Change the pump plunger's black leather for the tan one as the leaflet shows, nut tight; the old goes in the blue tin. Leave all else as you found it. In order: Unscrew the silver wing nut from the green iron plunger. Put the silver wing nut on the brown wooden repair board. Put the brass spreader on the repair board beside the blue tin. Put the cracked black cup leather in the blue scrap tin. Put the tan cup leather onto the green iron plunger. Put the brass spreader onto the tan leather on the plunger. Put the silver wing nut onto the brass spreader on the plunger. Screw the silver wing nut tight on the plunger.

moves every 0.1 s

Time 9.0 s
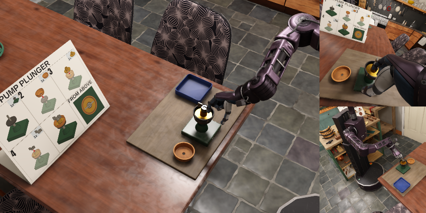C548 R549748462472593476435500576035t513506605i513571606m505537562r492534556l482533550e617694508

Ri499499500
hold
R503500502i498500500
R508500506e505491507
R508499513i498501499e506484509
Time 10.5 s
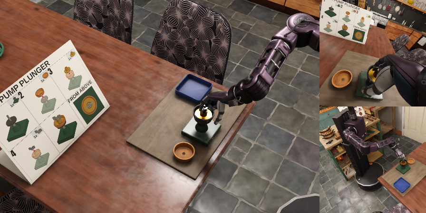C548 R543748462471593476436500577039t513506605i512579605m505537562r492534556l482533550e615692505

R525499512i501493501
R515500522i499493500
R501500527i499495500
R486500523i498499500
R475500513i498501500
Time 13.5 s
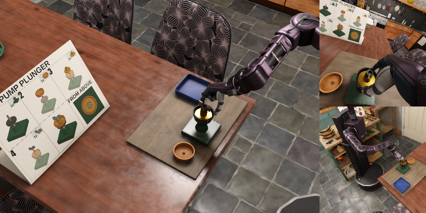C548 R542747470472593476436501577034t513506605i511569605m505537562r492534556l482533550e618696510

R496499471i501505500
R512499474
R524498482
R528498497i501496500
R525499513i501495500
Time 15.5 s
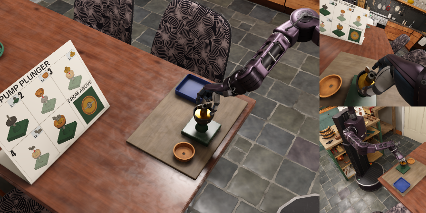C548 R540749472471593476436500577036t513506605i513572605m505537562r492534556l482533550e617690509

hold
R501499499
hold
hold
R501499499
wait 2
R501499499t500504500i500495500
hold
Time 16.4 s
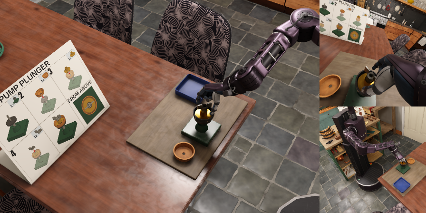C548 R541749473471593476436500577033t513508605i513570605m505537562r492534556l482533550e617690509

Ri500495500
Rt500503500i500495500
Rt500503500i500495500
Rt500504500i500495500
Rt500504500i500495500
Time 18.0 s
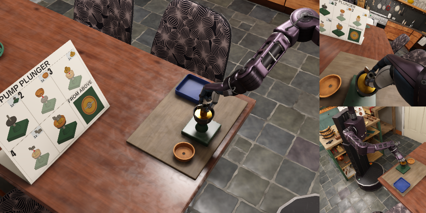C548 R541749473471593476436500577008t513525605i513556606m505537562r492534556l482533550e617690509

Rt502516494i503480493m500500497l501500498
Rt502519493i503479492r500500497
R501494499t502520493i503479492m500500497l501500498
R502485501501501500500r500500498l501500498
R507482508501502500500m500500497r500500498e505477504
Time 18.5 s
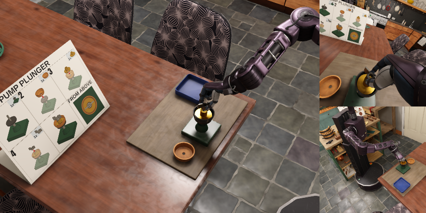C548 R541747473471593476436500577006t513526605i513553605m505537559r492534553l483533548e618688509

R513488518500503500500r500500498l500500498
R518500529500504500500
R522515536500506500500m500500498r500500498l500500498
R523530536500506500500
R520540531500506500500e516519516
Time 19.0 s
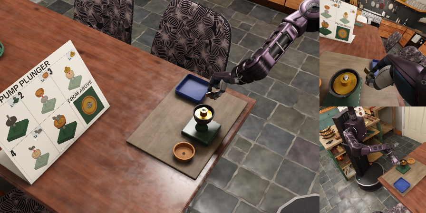C548 R550750488469593479443500582007t513526605i513553605m505537555r492533550l482533545e627687518

R516547524500506500500m500500498r500501498l500501499
R511551517500506500500
R508549510500506500500
R505542505500505500500e494523492
R503532501501503500500
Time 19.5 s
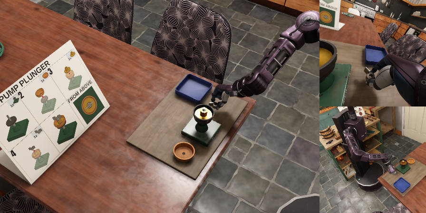C548 R555774497467593481451500587007t513526605i513553605m505537553r492534548l482534544e628700519

R501520500
R501510499
hold
hold
hold
R500501499500500500500t500515495i502484495m500501499r500501499l500501499
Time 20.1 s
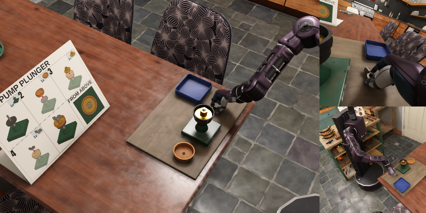C548 R555779497467593483452500588006t513526605i513553605m505537553r492534548l482534544e627703517

Rt500505499i501495499m500501500r500501500l500501500
R501499499t500499500i500501500m500499500r500499500l500500501
R501497499t500497500i500503500m500499501r500499500l500499501
R500488499t500495500i500505500l500499500
R500475499t500488499i500511499m500501503r500500503l501499502
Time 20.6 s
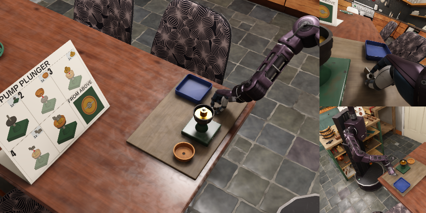C548 R555779497467593482452500588010t513524605i513556606m505537553r492534548l482534544e628703518

R499462496499498501500t500490500i500509500m500500505l500499503
R496453491498495503500t500494500m500499506r500500506e507474509
R492450483498494503500i500501500m500499506l500500502e502473504
R487452474498494503500m500500504e495475498
R483457466498494503500r500500502l501500501e489479491
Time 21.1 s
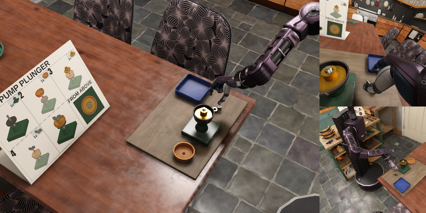C548 R552756491465591477446500584024t513514605i513565605m505536561r492534554l482533547e629691520

R480464462498494503500l500500501
R481472463498494503500l500500501
R484480468498495503500l500500502
R491490480
hold
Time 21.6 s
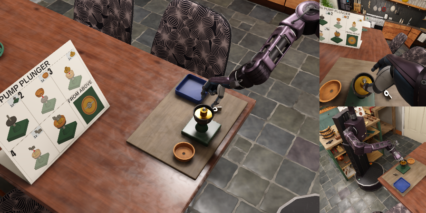C548 R543743475463588471439500579024t513514605i513565605m505536562r492534555l482533549e621686513

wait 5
R500500499
hold
hold
R501499499
R501500499t500501500i500499500
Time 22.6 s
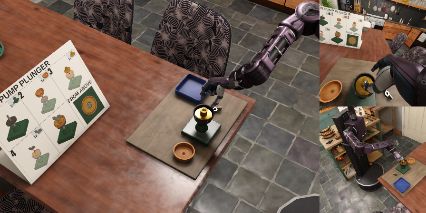C548 R543743474463588471439500579024t513514605i513565605m505536562r492534555l482533550e621686513

R498507497t500507499i501494499
R495515495t500501500i500499500e493507493
R495519495t500508499i500492499e493509493
R497518497t499499500i499501500e496508496
R499517498
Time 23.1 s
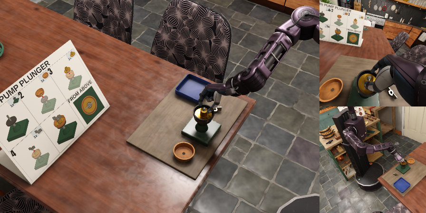C548 R541750473463588471439500579015t513520604i513559605m505536562r492534555l482533550e619690510

R500514499
R501509499t500498500
hold
hold
hold
Rt500505500i500496500
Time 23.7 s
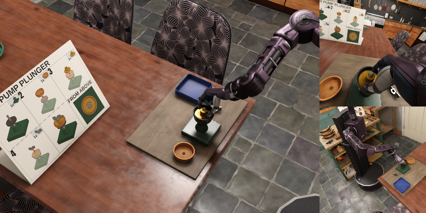C548 R541754473463588471439500579020t512517604i512562605m505537562r492534555l482533550e618692510

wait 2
Rt500504500i500496500
Ri500496500
Rt500503500
Rt500501500i500499500
Rt501509498i501491498m500500499r499500499l500500499
Rt502518494i503483494m500500497r500500498l500500498
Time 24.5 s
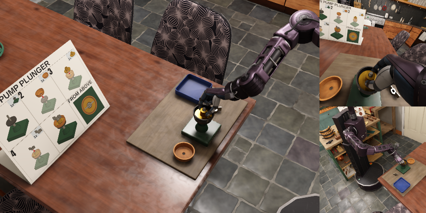C548 R541754473463588471439500579010t513523604i513556605m505536561r492534555l482533549e618692510

Rt502523492i503478492r500500497l501500498
R501494499i503479492m500500497l501500498
R501484499t502522492i504478492m500500497r500500498l501501498
R501475499r500500498
R501471499m500500497r500500498l500500498
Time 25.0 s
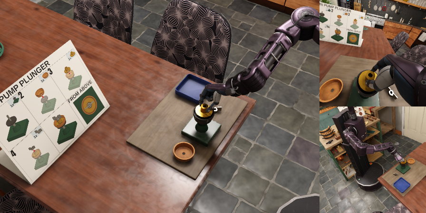C548 R541748473463588471439500579009t512524604i514555605m505537557r492534551l483534546e619690511

R502472501r500500498l500500498e504484504
R504475506500502500500e506483505
R510485515500504500500t504522492m500500498r500500498l500500498
R516497525500506500500
R520509533500507500500
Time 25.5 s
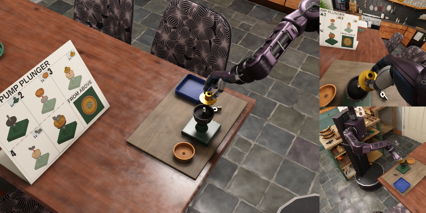C548 R544740479461588473443500582009t512524604i515555605m505537554r492533549l482533544e624684515

R522520537500508500500t505522491m500501499r499501499l500501499
R523527538500508500500e522512519
R522530538501508500500e521512517
R522531537501509500500e520514514
R522534535500509500500t503522492r500501499l500501500e519518512
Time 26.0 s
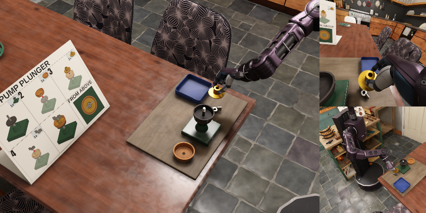C548 R556756501457588480457500590009t513525604i515555605m505538553r491534548l482534543e635691525

R520535533500509500500e517516510
R519535531500508500500
R516534526501507500500
R511529518501506500500
R506523509500504500500
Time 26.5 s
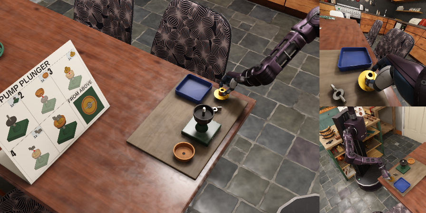C548 R564773515455588485469500595009t513524604i515555605m505538553r491535547l482535543e641700528

R503515502500502500500
R501508499
R501502499
hold
hold
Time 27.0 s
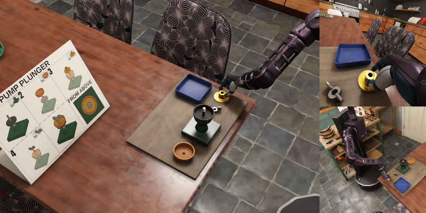C548 R564777515455588486470500595009t513524604i515555605m505538553r491535547l482535543e640703527

Rt504522492i502478491r500501500
hold
R500498499
hold
hold
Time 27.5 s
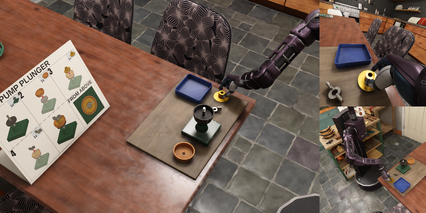C548 R564776515455588486470500595009t514524604i515555605m505538553r492536547l482535543e640702527

hold
Rt501511497i500488497
R501498499t499500500i500499500
R501496499t500498500i500502500
R500495499t500496500i501504500
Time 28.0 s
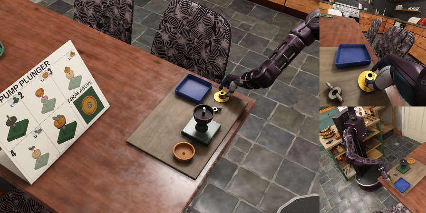C548 R564776515455588486469500595013t514522604i514557606m505538553r492536547l482535543e641702527

R500490499t501489500i501510500m500499502r500500501l500500501
R499485497500499500500t500476500i500523500m500500505r500499504l500498504e501491502
R497480492500497500500t499473500i499526500m500500505r500499503l500499503e501489502
R494479485500495500500m500500505r500499505l501498504e496489499
R490478479500494500500i499508499m500500504r500500503l501499503
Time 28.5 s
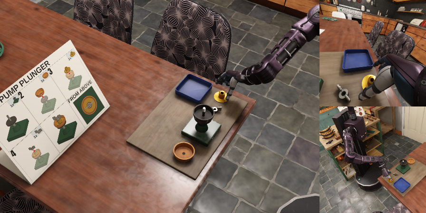C548 R562768512456588484466500594053t513495605i514584605m505537558r492535551l482534546e641698528

R487478475500494500500m500499504l501499503
R485478471500493500500i499500500r500500502
R484478468500492500500
R483479466500492500500l500500501e481489488
R482480466500492500500r500499501e482488488
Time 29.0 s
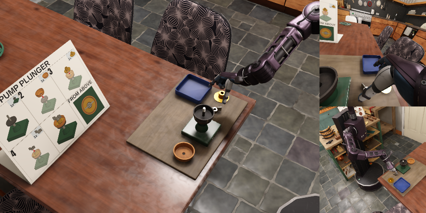C548 R555757498458588479454500589056t513492604i513585605m505536562r492535554l482533549e633693524

R482481466500492500500e482489487
R482481466500492500500e482492486
R483482466500492500500e482491484
R484483468500492500500
R486485471500493500500
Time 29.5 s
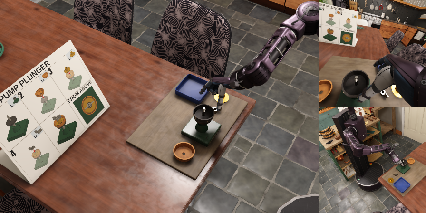C548 R545748479462588472441500581056t513492604i513586605m505536562r492534555l482533550e624688516

R489488476500495500500
R494493486500497501500
R498496494
hold
hold
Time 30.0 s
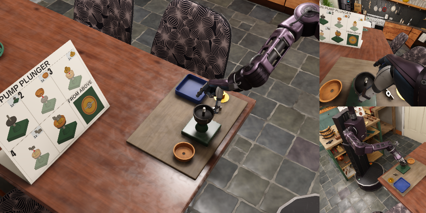C548 R542745474463588471438500579056t513492604i513586605m505536562r492534555l482533550e621687513

R497506496t499497499i500504499
R493513494
R494518494i500503499
R498520497t500499500e496509495
R501520499
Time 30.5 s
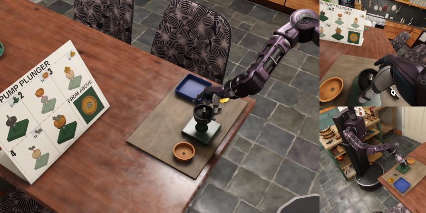C548 R540753473463588471438500579061t512489603i513589604m505536562r492534555l482533550e618691510

R501517499500500500500
R501511499
hold
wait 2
Rt500506501i500495501
hold
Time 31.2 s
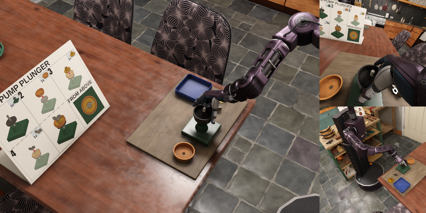C548 R540757473463588471438500579059t513490603i513588604m505536562r492534555l482533550e618694509

Ri500494501
Rt500502501i500493501
Rt500498500i500493500
Rt500503501i500494501
Rt500511503i500490502m500500498r500500498l500500498
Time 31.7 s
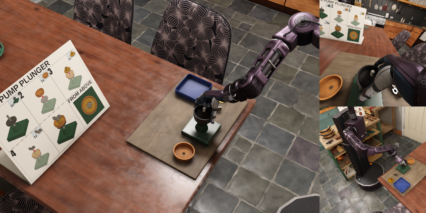C548 R540757473463588471438500579053t513492604i513579605m505536562r492534555l482533550e618694509

Rt500520503i500485502m500500497
R501494499i501483501r500500497l501500498
R501486499t500519502i501482500m500500497l501501498
R501477499t500518502m500500497r500500498
R501473498t501517502r500500498l500500498
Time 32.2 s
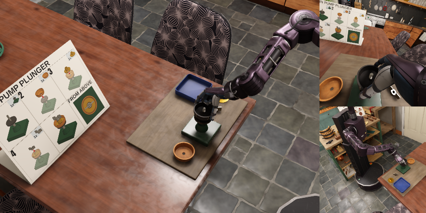C548 R540753473463588471438500579048t512497605i513578606m505536558r492534552l483533547e619691510

R500472500500501500500m500500497r500500498l500500498
R500474504500503500500e503481502
R500480512500504500500m500500497r500500498l500500498e504486504
R499490523500506500500e507493507
R497501534500508500500
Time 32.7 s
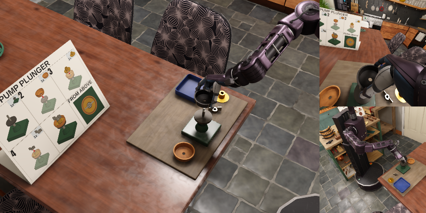C548 R540741476462588472442500581048t513497605i513578606m505536554r492534549l482533545e621685512

R497513542500510500500t500517502m500501499r500501499l500501499
R496518545501511500500
R496523545501511500500
R496525544500511500500e503513503
R497526544500511500500m500501500r499501499l500501499e501514501
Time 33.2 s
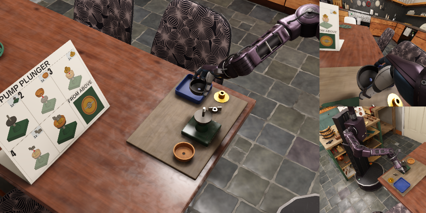C548 R537751501457588480459500591048t513497605i513578606m505537553r492534548l482534543e624691516

R497526543501511500500e500516499
R497528542501511500500e497518496
R497525538501510501500
R498521532500509501500
R499515521500506500500
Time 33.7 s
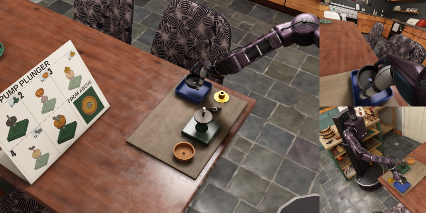C548 R535765522454588489476500597049t513497605i513578606m505538553r491535547l482535543e623699514

hold
R500500501
R501499498501500501500
hold
hold
